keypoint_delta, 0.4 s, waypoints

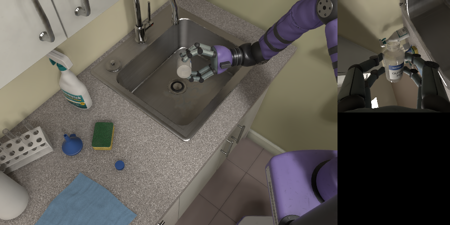R 45 769 638, -98 1 -19, 9 92 -39, 40, tips 18 -27 146, 18 29 147, -18 28 146, -18 -28 146. Camera 1741, -1 86 51, 100 1 0

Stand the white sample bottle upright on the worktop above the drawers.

R469487451515530430502506507t500507498i500489497m500490498r500509498
